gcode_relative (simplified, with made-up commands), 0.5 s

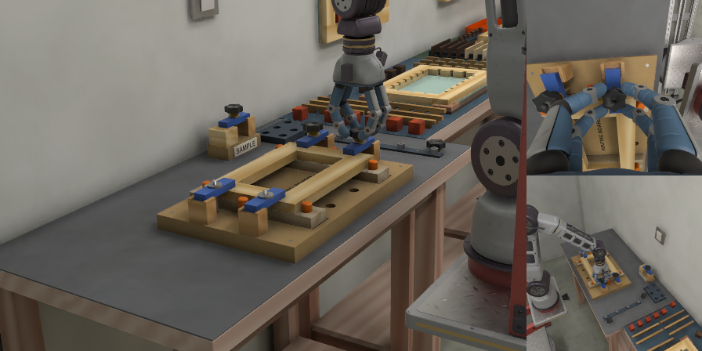R 661 -114 74, 0 0 -100, -100 4 0, 19, tips 19 -18 145, 18 17 146, -18 17 146, -18 -18 146. Base. Camera -60 1215 531, 55 -77 -34, -82 -57 -5

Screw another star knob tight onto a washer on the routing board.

G91 G1 X0.0 Y0.0 Z0.0 A0.0 B0.0 C50.4 S35.5
M100 (thumb) 0.1 -7.9 0.7
M100 (index) 0.0 9.4 0.6
M100 (middle) 0.0 8.9 1.3
M100 (ring) 0.0 -8.4 0.6
